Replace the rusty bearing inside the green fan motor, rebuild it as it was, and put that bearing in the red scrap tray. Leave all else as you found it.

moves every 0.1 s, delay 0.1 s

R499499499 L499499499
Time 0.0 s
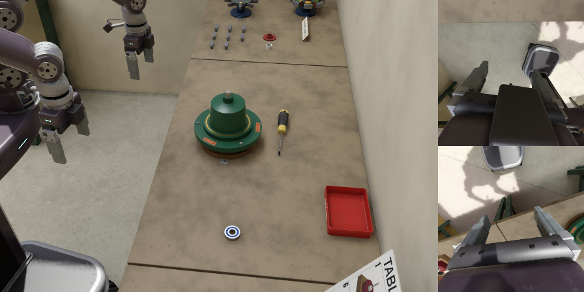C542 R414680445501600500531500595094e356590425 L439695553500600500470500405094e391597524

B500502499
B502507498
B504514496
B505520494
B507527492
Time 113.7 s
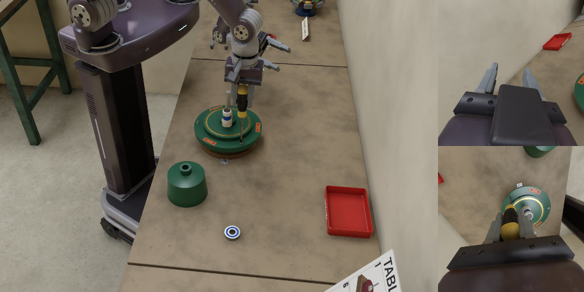C542 R517685493499600501400499497031e468585514 L551684548578506438449564443056e515613577

R500501500500443499500
R499492500500465499500
R499483500500489499500
R500480501500513498500
R501484503502532496500
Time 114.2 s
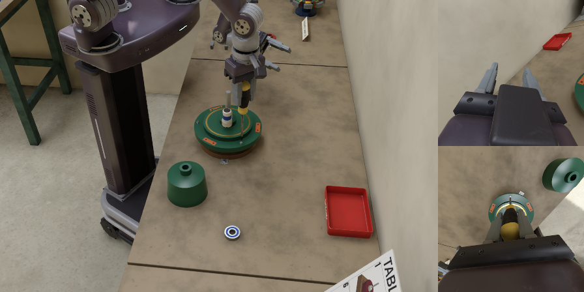C542 R517680493500600501411501454031e465582515 L552684548578507438449564443056e515613577

R505490508504544495500
R510495511505548495500
R507498508504531497500
R502499503502511498500
hold
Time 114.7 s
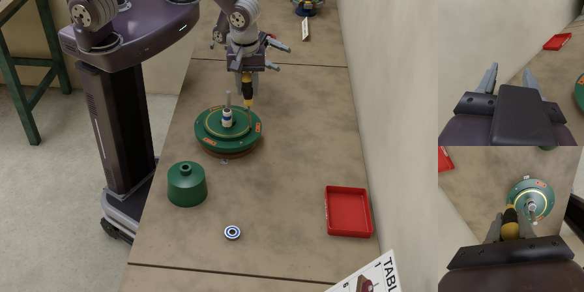C542 R521677497509599505401508514031e463580516 L552684548578507438449564443056e515613577

R498499500500500500500
hold
R500499502500504500500
R506500508504524498500
R512501515508544497500
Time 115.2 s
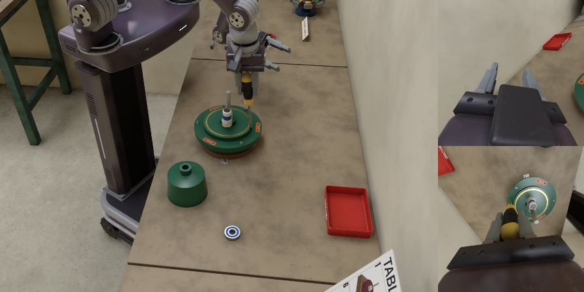C542 R522678498511599506405509530031e463580516 L551684548578507438449564443056e515613577

R514501518511552497500
R515501518514555497500
R515501518516555499500
R514501518518554500500
R514500518519552501500
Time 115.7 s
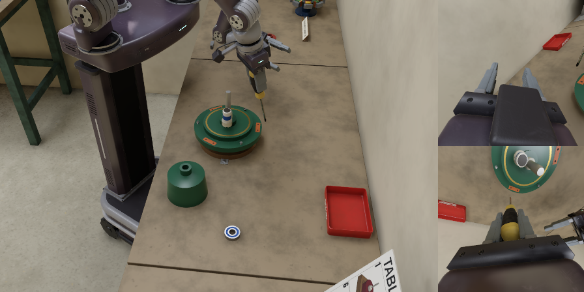C542 R530679507524596514475492596031e465581518 L551684548578507438449564443056e515613577

R514500519520553503500
R515500519522552504500
R515501519524551505500
R514501518525550506500
R514501518526549508500
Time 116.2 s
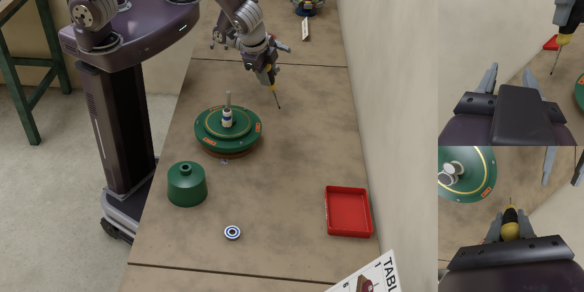C542 R538680518535590526565457563031e468583519 L551684548578507438449564443056e515613577

R514500518527548510500
R514500519529548512500
R514500519529546513500
R514500519530545514500 L498499498500501499500
R513500518531543516500 L490499488500504499500
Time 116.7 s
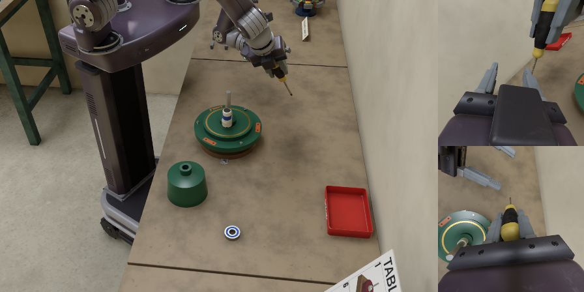C542 R546681528542582538589470466031e473587520 L551684548578506437449564443056e515613577

R512499517529539516500 L484500478500507500500
R507499510518524510500 L494500474500506500500
R502499503507509503500 L507500475500504500500
L515501478
R499499501 L517501481
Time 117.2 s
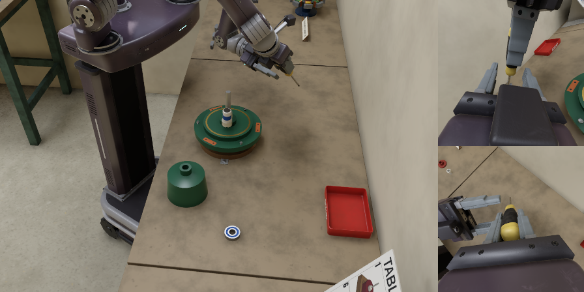C542 R550681532545577544572498430031e475589520 L552685535572506431444564447056e513613572

L510500489
L502499498500500500460
L499499501500500500460
L499499501500500500460
L499499500500500500471
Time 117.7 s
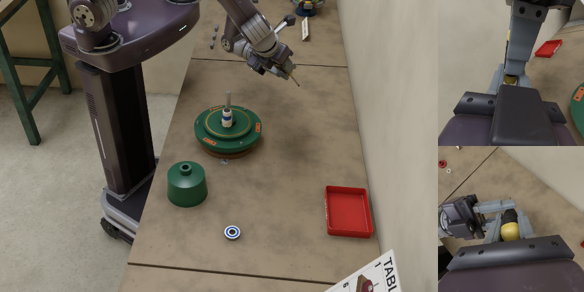C542 R550681532545578544572498430031e475589520 L555685532572506431444564447029e513613571

L499499500
hold
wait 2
R499499500500500499526
hold
hold
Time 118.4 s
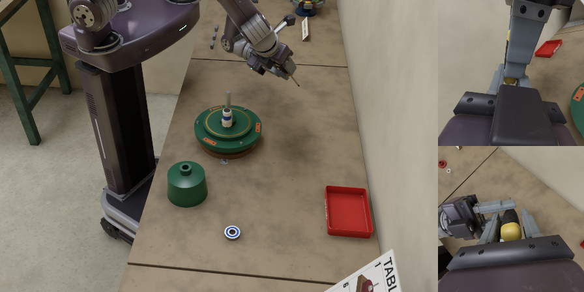C542 R550681532546577544572498430057e475589520 L555685532572506431444564447029e513613571

hold
R497497499
R491486494
R485475487500500500472
R482470480497497499500
R483473477494493497500
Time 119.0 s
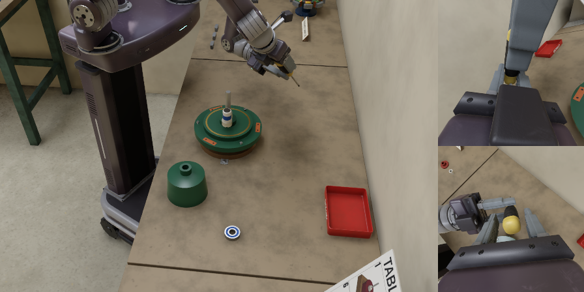C542 R546674528546577544572497431039e469582518 L555685532572506431444564447029e513613571

R489483485e491492497 Le505500494
R496494495e497498497 Le510501490
Re501502499 Le511502488
Re501503500 Le511502489
R499499500499499499500e500503500 L499499500500500500500e510501490
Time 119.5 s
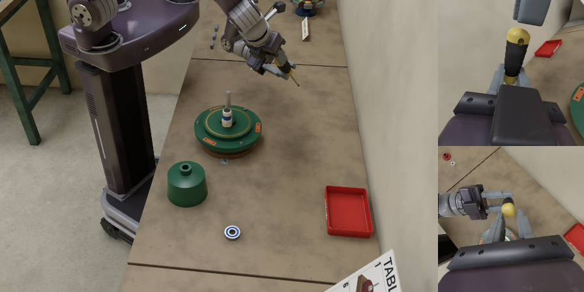C542 R543668523545578543576492435029e466580517 L555685532572506431444564448029e518613567

R500501493490487494500 L501496497498499506500
R502506484478471488500 L503493493495499514500
R504509479473463486500 L506491490493498521500
R506511478472461486500 L508489488492497524500
R505513478472459487500 L508488488492496526500
